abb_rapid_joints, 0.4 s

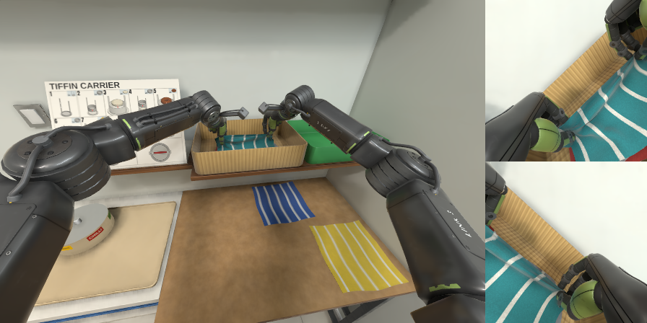R joints 92 33 -70 65 -117 64 -157, 709 -212 1163, 21 3 -98, 97 15 21, 0, tips 18 40 122, 23 55 124, 3 45 124, -10 43 56, -22 42 51. L joints 106 5 -99 54 73 -56 47, 696 -21 1154, 20 -3 -98, -96 19 -20, 0, tips 14 -38 125, 23 -49 125, 3 -47 126, -10 -43 56, -22 -42 51. Torso joints 464. Base. Head -9 34. Camera 113 -15 1450, 81 -12 -57, -15 -99 0
T_ROB_R: MoveAbsJ [91.7,32.5,-69.7,64.8,-116.9,63.7,-156.5], vmax, fine, tool0;
T_ROB_R: g_MoveTo 0.0;
T_ROB_R: Set_thumb [18.4,39.7,122.1];
T_ROB_R: Set_index [22.6,55.4,123.6];
T_ROB_R: Set_middle [2.9,44.7,124.3];
T_ROB_R: Set_ring [-10.5,43.0,55.8];
T_ROB_R: Set_little [-22.0,41.8,50.8];
T_ROB_L: MoveAbsJ [105.6,4.7,-98.8,53.8,73.2,-56.5,46.6], vmax, fine, tool0;
T_ROB_L: g_MoveTo 0.0;
T_ROB_L: Set_thumb [14.4,-38.4,125.5];
T_ROB_L: Set_index [23.4,-49.3,125.4];
T_ROB_L: Set_middle [2.6,-47.5,125.6];
T_ROB_L: Set_ring [-9.8,-43.4,55.6];
T_ROB_L: Set_little [-21.9,-41.8,50.9];
Set_torso [463.8];
Set_base [0.0,0.0,0.0];
Set_head [-8.6,34.5];

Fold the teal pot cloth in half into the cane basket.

T_ROB_R: MoveAbsJ [91.6,31.8,-69.8,63.4,-116.9,62.9,-157.2], vmax, fine, tool0;
T_ROB_R: Set_thumb [16.7,49.1,118.6];
T_ROB_R: Set_index [22.2,52.0,122.1];
T_ROB_R: Set_middle [5.0,38.2,120.7];
T_ROB_R: Set_ring [-10.2,42.6,55.9];
T_ROB_R: Set_little [-21.2,41.0,51.4];
T_ROB_L: MoveAbsJ [105.1,4.0,-98.6,51.9,73.3,-56.0,45.5], vmax, fine, tool0;
T_ROB_L: Set_thumb [16.8,-58.9,118.1];
T_ROB_L: Set_index [20.5,-39.4,121.1];
T_ROB_L: Set_middle [4.7,-39.0,120.9];
T_ROB_L: Set_ring [-10.0,-43.0,55.7];
T_ROB_L: Set_little [-21.5,-41.7,51.1];
